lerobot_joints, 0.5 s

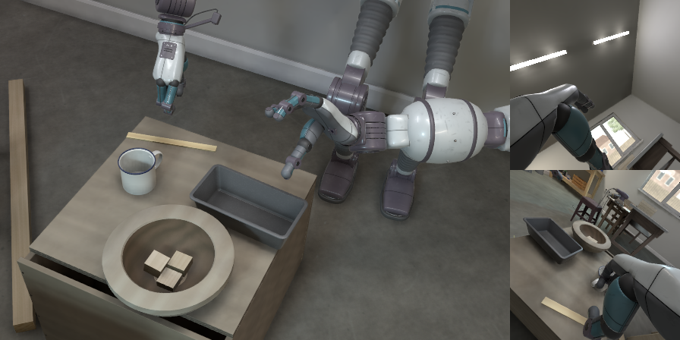R joints -34 60 29 125 34 -26 28, 378 -499 490, 0 0 -100, 99 11 0, 26, tips 24 26 133, 25 89 135, 8 54 93. L joints 51 23 -65 107 -117 -41 113, 610 -168 674, 90 -42 -9, 2 26 -97, 119, tips 21 14 152, 30 -130 154, 6 -130 154. Torso joints 241. Camera 1464 14 1483, -68 -18 -71, -31 95 5
{"right_j1.pos": -33.5, "right_j2.pos": 59.9, "right_j3.pos": 28.5, "right_j4.pos": 124.9, "right_j5.pos": 33.8, "right_j6.pos": -26.1, "right_j7.pos": 27.9, "right_grip.pos": 22, "right_thumb_x.pos": 24.2, "right_thumb_y.pos": 25.6, "right_thumb_z.pos": 133.0, "right_index_x.pos": 25.3, "right_index_y.pos": 89.2, "right_index_z.pos": 135.0, "right_middle_x.pos": 8.4, "right_middle_y.pos": 54.4, "right_middle_z.pos": 92.9, "left_j1.pos": 51.4, "left_j2.pos": 23.3, "left_j3.pos": -64.7, "left_j4.pos": 107.0, "left_j5.pos": -116.5, "left_j6.pos": -41.2, "left_j7.pos": 113.1, "left_grip.pos": 100, "left_thumb_x.pos": 21.4, "left_thumb_y.pos": 13.5, "left_thumb_z.pos": 151.9, "left_index_x.pos": 29.9, "left_index_y.pos": -129.6, "left_index_z.pos": 153.6, "left_middle_x.pos": 5.8, "left_middle_y.pos": -130.1, "left_middle_z.pos": 154.5, "t1.pos": 241.2}

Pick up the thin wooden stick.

{"right_j1.pos": -27.2, "right_j2.pos": 61.0, "right_j3.pos": 18.4, "right_j4.pos": 117.2, "right_j5.pos": 31.7, "right_j6.pos": -20.0, "right_j7.pos": 26.5, "right_grip.pos": 20, "right_thumb_x.pos": 24.1, "right_thumb_y.pos": 28.1, "right_thumb_z.pos": 132.1, "right_index_x.pos": 25.2, "right_index_y.pos": 88.9, "right_index_z.pos": 134.8, "right_middle_x.pos": 8.4, "right_middle_y.pos": 54.4, "right_middle_z.pos": 93.9, "left_j1.pos": 51.4, "left_j2.pos": 23.3, "left_j3.pos": -64.8, "left_j4.pos": 106.9, "left_j5.pos": -116.6, "left_j6.pos": -41.3, "left_j7.pos": 113.2, "left_grip.pos": 100, "left_thumb_x.pos": 21.4, "left_thumb_y.pos": 13.5, "left_thumb_z.pos": 151.9, "left_index_x.pos": 30.0, "left_index_y.pos": -129.5, "left_index_z.pos": 153.6, "left_middle_x.pos": 5.8, "left_middle_y.pos": -130.1, "left_middle_z.pos": 154.5, "t1.pos": 241.2}
